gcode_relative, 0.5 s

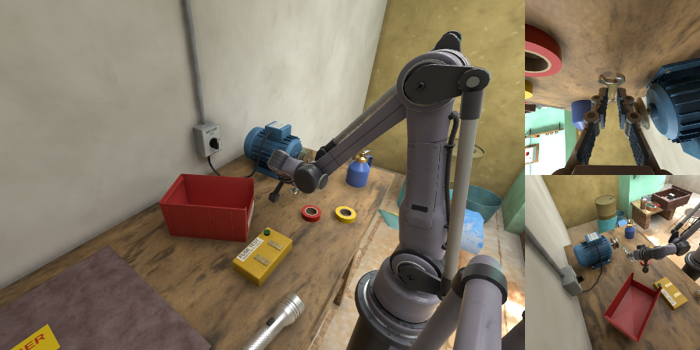R 364 -217 63, 7 -71 -70, 97 -10 21, 14. Camera 54 409 528, 51 -68 -53, -80 -60 0

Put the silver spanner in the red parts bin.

G91 G1 X2.3 Y66.2 Z68.4 A25.4 B-24.2 C-37.4 S0.0
